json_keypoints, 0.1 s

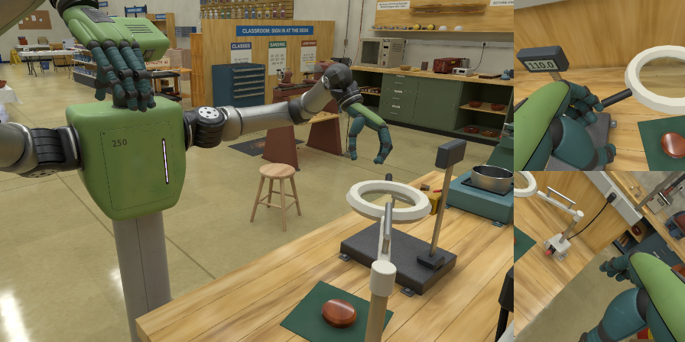R 438 -107 541, 0 0 -100, 93 37 0, 96, tips 15 -12 123, 21 106 124, 4 106 125, -13 107 122, -28 104 102. L 476 448 346, 20 -34 -92, -84 -55 2, 43, tips 15 -20 124, 21 -84 126, 4 -73 125, -12 -74 122, -28 -77 110. Camera 1044 -257 647, -77 52 -37, 56 83 0
{"right": {"points": [438.0, -107.0, 661.3, 384.1, -128.1, 541.2, 492.0, -85.5, 541.3], "thumb": [14.9, -12.0, 123.1], "index": [21.1, 105.6, 124.2], "middle": [4.0, 106.3, 125.3], "ring": [-12.5, 106.7, 121.6], "little": [-28.1, 104.4, 102.2]}, "left": {"points": [452.2, 488.1, 456.2, 450.0, 430.3, 346.4, 502.9, 465.1, 345.3], "thumb": [14.7, -20.4, 124.4], "index": [21.0, -84.0, 125.7], "middle": [4.4, -73.3, 125.0], "ring": [-12.4, -73.8, 121.9], "little": [-27.6, -76.6, 109.7]}}

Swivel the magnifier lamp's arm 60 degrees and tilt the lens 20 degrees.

{"right": {"points": [438.4, -107.1, 661.1, 384.5, -128.3, 541.1, 492.3, -85.6, 541.1]}, "left": {"points": [487.1, 509.7, 473.9, 488.2, 452.0, 364.8, 536.7, 483.4, 364.0], "thumb": [15.1, -23.9, 123.9], "index": [21.1, -76.9, 125.7], "middle": [4.4, -73.3, 124.8], "ring": [-12.4, -73.5, 121.9], "little": [-27.6, -76.3, 109.7]}}
